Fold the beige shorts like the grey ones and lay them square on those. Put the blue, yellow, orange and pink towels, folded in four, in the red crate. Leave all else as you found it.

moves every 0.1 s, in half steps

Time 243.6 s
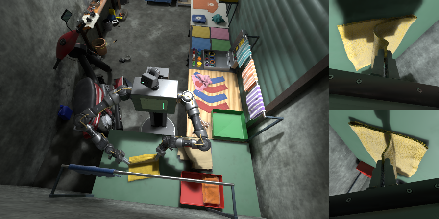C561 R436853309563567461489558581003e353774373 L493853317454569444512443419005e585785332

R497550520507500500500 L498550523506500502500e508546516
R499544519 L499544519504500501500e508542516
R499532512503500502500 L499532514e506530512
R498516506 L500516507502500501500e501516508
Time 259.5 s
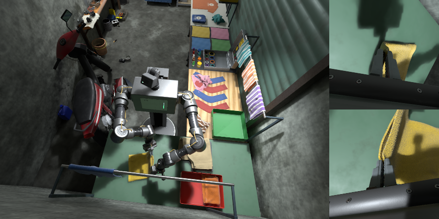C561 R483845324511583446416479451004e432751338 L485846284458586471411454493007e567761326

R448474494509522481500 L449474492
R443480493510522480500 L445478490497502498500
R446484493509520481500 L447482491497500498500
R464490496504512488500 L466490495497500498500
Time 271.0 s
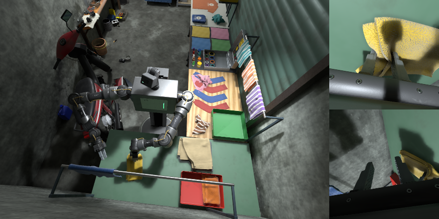C561 R391825312536545418504587549045e333771418 L445868319486595473511474404029e512783337

L503504490477500498500
L503506490472500497493
L501506491469500495500
L501506491469500495500
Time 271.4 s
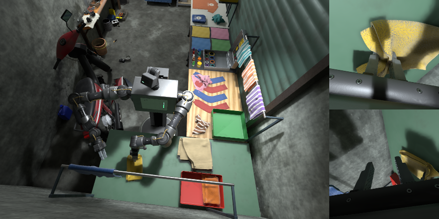C561 R391825312536545418504587549045e333771418 L445867318487589456511457410021e510783339

L503508490472500497500
L502510487480500497490
L503510485487500498490
L501508488493500500492
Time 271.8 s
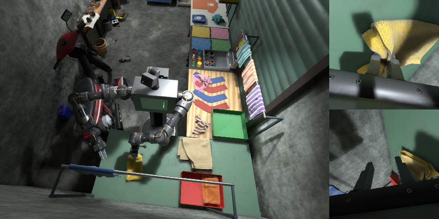C561 R391825312536545418504587549045e333771418 L445867318489582444509445417016e506784342

L501508488497500500492
L500508490500500500493
L501508491500500500493
L501508491497500500493
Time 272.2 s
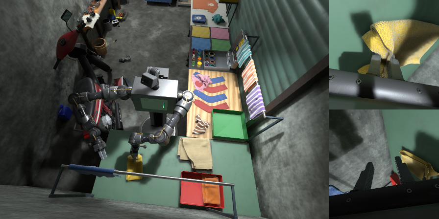C561 R391825312536545418504587549045e333771418 L445867318489582444509444417014e506784342

hold
hold
L503502490504498501500e504490495
L505494486507498500500
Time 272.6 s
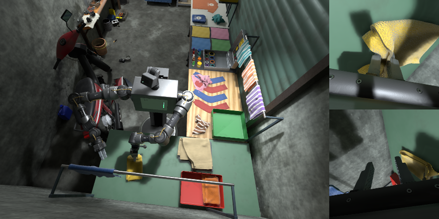C561 R391825312536545418504587549045e333771418 L445867318489582443509444418014e506784341

L509482484512500501500
L513470485514500501500
L513460485516500502500
L511456485516500502500
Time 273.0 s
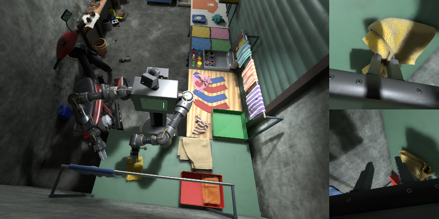C561 R391825312536545418504587549045e333771418 L447863314489586450510451413014e511779338

L509452481513500502500
L508448479
L506440475504500501500
L504436474e508444493
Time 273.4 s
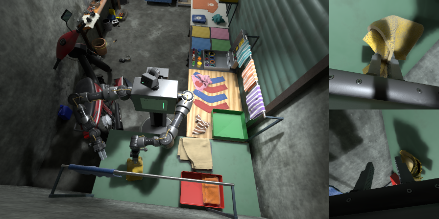C561 R391825312536545418504587549045e333771418 L449851310487589457511458410014e515772334

L505432476e502430497
Re500498500 L507430480e506426499
L509432487503500500500e509424501
L511432491e510426503
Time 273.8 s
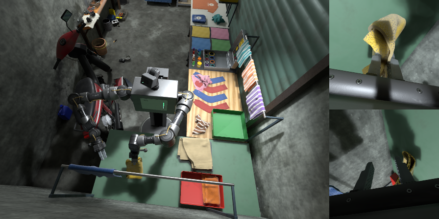C561 R391825312536545418504587549045e333771418 L450837306487590458510459409014e516757334

L515434496e514430505
L517434500e518440503
L520436503e522442504
L520436503e521434508
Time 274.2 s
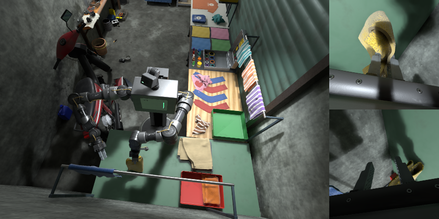C561 R391825312536545418504587549045e333771418 L454823305487590458510459409014e520743335

L519448504e519446509
L518460506e519464504
L527470500e531474498
L539472494499502502500e544464497
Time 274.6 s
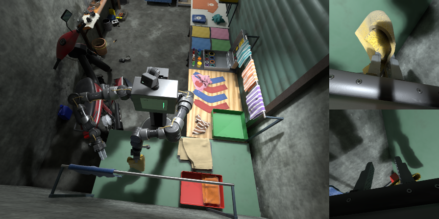C561 R391825312536545418504587549045e333771418 L458814306488590458510459409014e524734336

L560470492499506502500e567454497
L578460488500508503500e589454493
L588458485500508503500e602464493
L589460483499508502500
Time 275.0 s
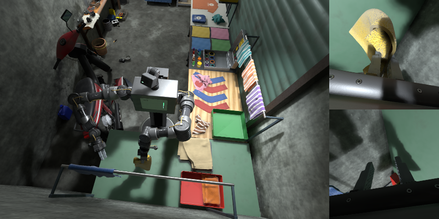C561 R391825312536545418504587549045e333771418 L472807303484589458507458409014e541726335

L587466482499508502500
L585468478498508503500
L584476480499508502500
L585482478497508500500
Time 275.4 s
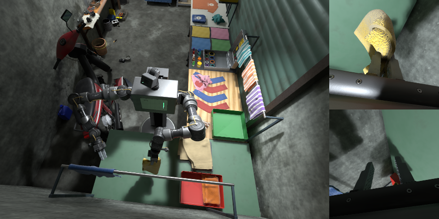C561 R391825312536545418504587549045e333771418 L490800299480588457502457410014e562723335

L586486474496506499500e591498512
L585490468493506500500e588510512
L584490460491506499500
L584492452490506497500
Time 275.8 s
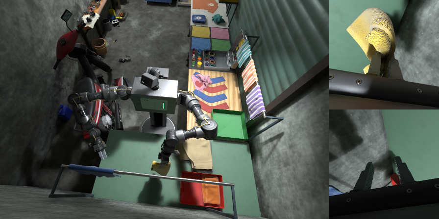C561 R391825312536545418504587549045e333771418 L508798293478586454498453412014e581725337

L585492448490506497500
L583494447490504497500
L582496446490504497500
L579498446490504497500
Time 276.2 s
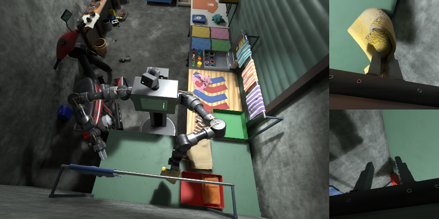C561 R391825312536545418504587549045e333771418 L525797282478583449494447415014e596730341

L575498448491504499500e552518520
L574498450493502500500e547516520
L574498450493502500500e543518519
L575502451493500500500e540522517
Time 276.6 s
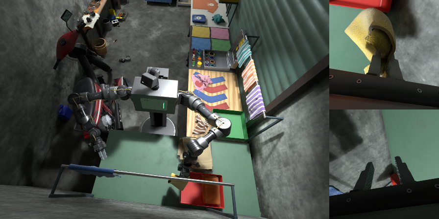C561 R391825312536545418504587549045e333771418 L541796271477581445492443418013e606734345

L574504450493500500500e535522516
L571504450492500501500e531518515
L564506453493500500500e525520510
L557506455493500500500e518520506
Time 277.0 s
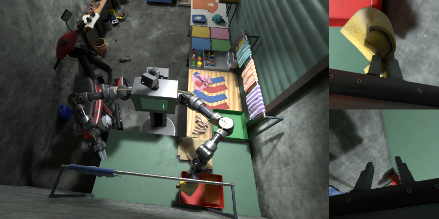C561 R391825312536545418504587549045e333771418 L554798262477578442493439421013e612738348

L545506459493500500500e512516504
L534508460492500501500
L524512463
L516516467
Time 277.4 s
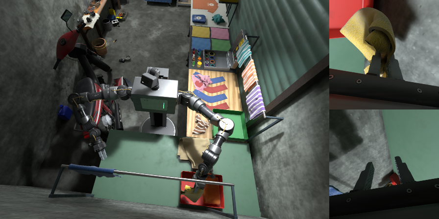C561 R391825312536545418504587549045e333771418 L563799254477576439493436424013e613741347

L512522469496500499500
L511528471
L508536471494500501500
L508540471
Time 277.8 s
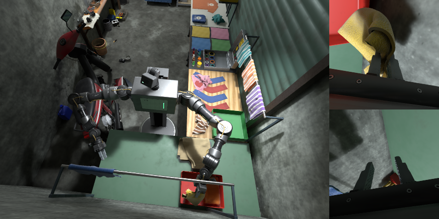C561 R391825312536545418504587549045e333771418 L565804247477575437493435425013e611745344

L507546473494500501500
L505544476
L502538484
L501528488497500500500
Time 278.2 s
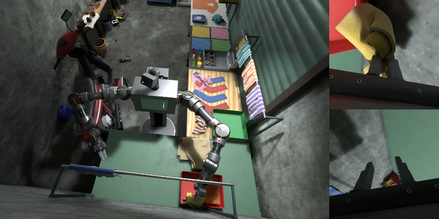C561 R391825312536545418504587549045e333771418 L567814242476573436493433426013e609752342

L499516494
hold
hold
hold
hold
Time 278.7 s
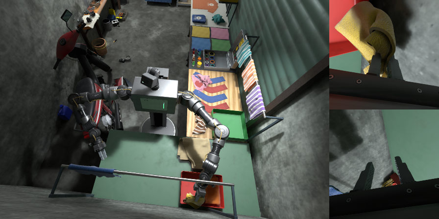C561 R391825312536545418504587549045e333771418 L566816241476572435493432427013e609753341

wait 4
L499500492497494500500
L499502482497486500500
L497506470500476500500
L498510466500470500500
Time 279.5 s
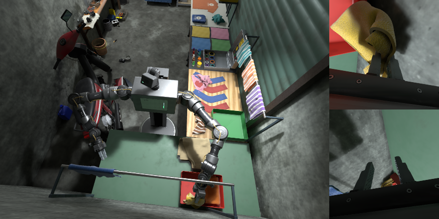C561 R391825312536545418504587549045e333771418 L566817237482572433500432427013e605754339

L498512472498468499500e454500474
L500514483498472499500
L502518494500480500500
L500526500500490500500
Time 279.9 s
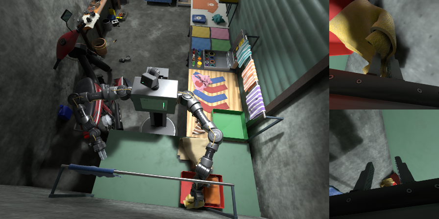C561 R391825312536545418504587549045e333771418 L566820233496572431513432428013e597755335

L502530501500494500500
L502526501
L502520511503502502500
L502516528508510503500
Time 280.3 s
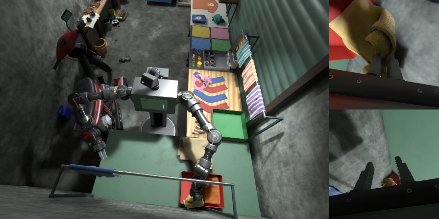C561 R391825312536545418504587549045e333771418 L566826234497573431515432428013e597758334

L504510545510514503500
L508508557512516501500
L509510563512516501500
L507514562512516501500
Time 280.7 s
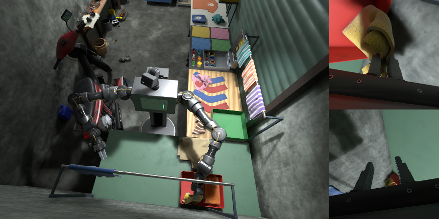C561 R391825312536545418504587549045e333771418 L567828245489577438508438422013e606757339

L504518555513514502500
L504522550516512502500e519492514
L504528545517512500500
L504534545516510499500
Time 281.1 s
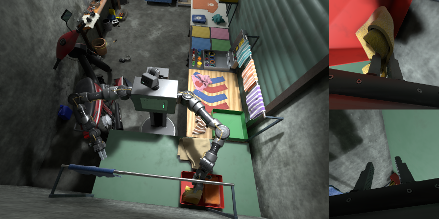C561 R391825312536545418504587549045e333771418 L568832254483582445501445417013e611756343

L505542544516510499500
L505544541516510499500
L505544538517510500500
L501542533517510500500
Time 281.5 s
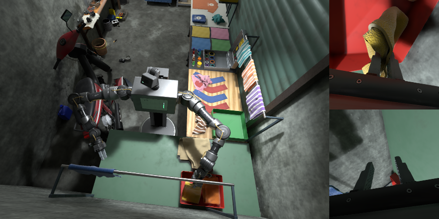C561 R391825312536545418504587549045e333771418 L569841264480588457494455411013e613759344

L502542528517506500500
L503542527517504497500
L502542524517502497500
L501544523518500499500
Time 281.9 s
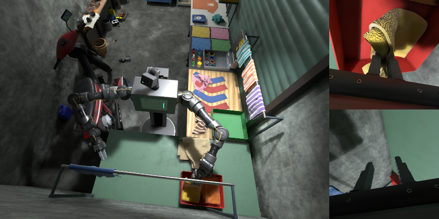C561 R391825312536545418504587549045e333771418 L570850269479593469491466406013e611762342

L503546520518500499500
L503546517517500497500
L501538513514500498500
L501526508508500499500
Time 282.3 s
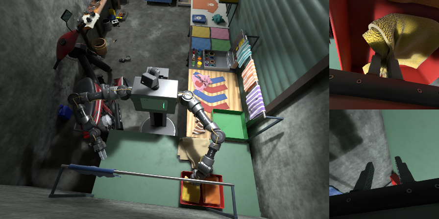C561 R391825312536545418504587549045e333771418 L570859273481596479491477403013e606766339

L499514504506500499500
hold
L500500500500500500500
hold
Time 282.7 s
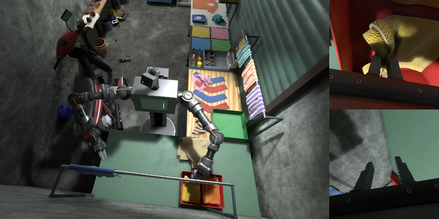C561 R391825312536545418504587549045e333771418 L570861273481596481491479403013e605767338

hold
hold
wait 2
L500498500502500501505
L500498500503500500513
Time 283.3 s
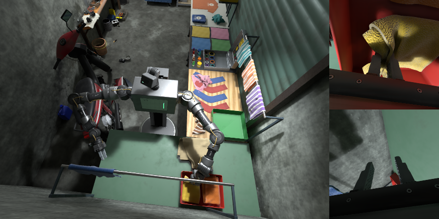C561 R391825312536545418504587549045e333771418 L570861273480596481491479403013e605767338

L500496500
L500494500503500500519
L500492500e496488495
L500490503503500500507
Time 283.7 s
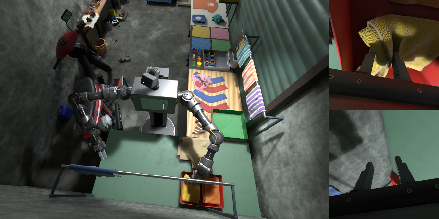C561 R391825312536545418504587549045e333771418 L570860273481597483491481402041e604766338

L500488503503500500500
L499486504503500500503
L500482503
L501476506500500500500
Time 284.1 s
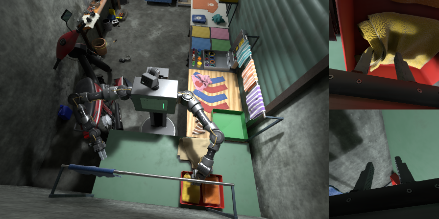C561 R391825312536545418504587549045e333771418 L570856274481597484491482402045e604763338

L501468508497500500500
L501460508494500501500
L501454508493500502500
L497450508490500503500
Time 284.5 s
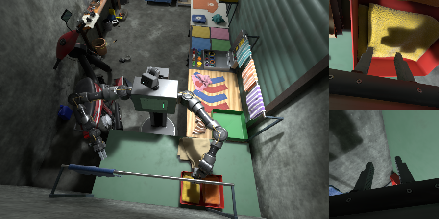C561 R391825312536545418504587549045e333771418 L570848276480596480491478403045e609759341

L492444504486502505500
L483440503482502507500
L476434502479502509500
L472432504479502509500e534472532
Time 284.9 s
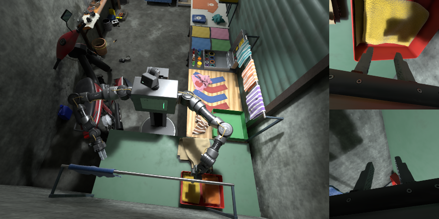C561 R391825312536545418504587549045e333771418 L566835276475591468491465407045e616755347

L475440504482502507500e524474525
L479456502488502506500
L487476498
hold
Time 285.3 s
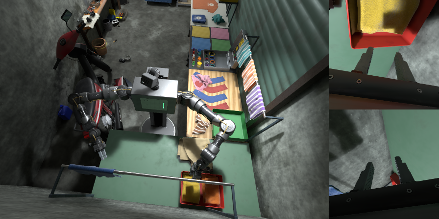C561 R391825312536545418504587549045e333771418 L563827276472588462492458410045e620751350

L500500500500500500500
hold
hold
R498496499494500501500 L482492504493502502500
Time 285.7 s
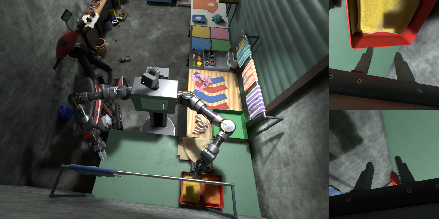C561 R391825312536545418504587549045e333771418 L563827277472588461492458410045e620751350

R499492494490500500500 L461482506485502504500
R499486492484500501500 L433472511475504507500
R497482490479500502500 L416466513468504506500
R495480489476500502500 L407462516464506509500
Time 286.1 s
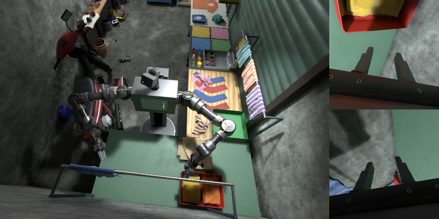C561 R391822310535536414503592540045e333772418 L551822278468580449492444418045e620752351

R497482488474500501500 L408462515463506510500e493506492
R497480488474500501500 L409464513465506511500
R497480488473500503500 L409466513465506511500
R497480488473498503500 L409468513464506509500
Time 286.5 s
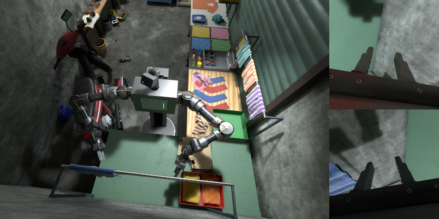C561 R390818308535519408502598520045e334775417 L529814282460559430493422438045e617755348

R495480489476498502500 L410470511464506509500
R495480489476500502500 L411474510464508509500e467542474
R495480489476500502500 L413476511464508509500
R495482489476498502500 L413478511463508507500
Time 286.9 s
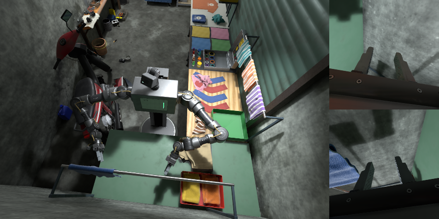C561 R389814305536503407500600503045e335779415 L511808284453538420495409460045e610763342

R495482489477498501500 L413478511461508506500
R494482488477498501500 L414480509461508506500e442608478
R494482488476498502500 L417480509462508505500
R491482489476498502500 L417482509462508505500
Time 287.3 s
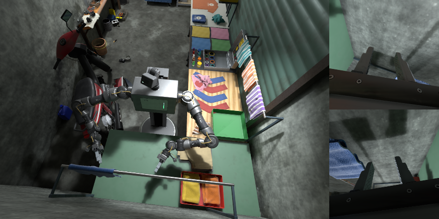C561 R388810303537488408498599487045e336782411 L493805286448515416497401485045e599783337

R491482489476498502500e510516473 L417480509461506506500
R490482490476498502500 L423480508460506508500
R493480490476498502500 L424482509458506507500
R491480491476498502500 L424482509459506505500e415550498
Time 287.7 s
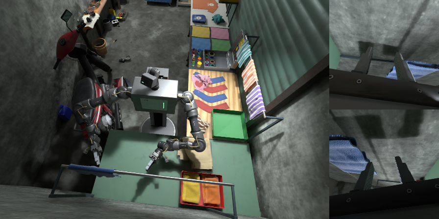C561 R386807301539475411497596472045e338786406 L479802288444493417500400508045e580800335

R490478490476498502500 L425482512460508503500e420534498
R487478491476500502500 L427482509462506502500e426526500
R490476490473498503500 L429486510460506501500e426526503
R489476492472498504500 L433486508462506502500e429520503
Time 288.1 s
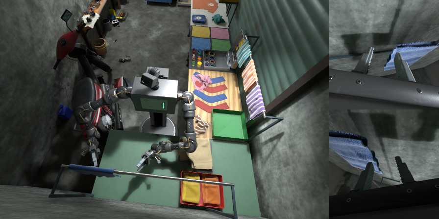C561 R384802299541461418496589455045e341790401 L463798289441470425502406535045e564806335

R489476492472498504500 L435488507462506502500e430516504
R489472492473498503500 L435488507463506500500
R488474493473498503500e523536479 L439488505464506501500
R488478496476498502500e522536484 L450490504470504500500
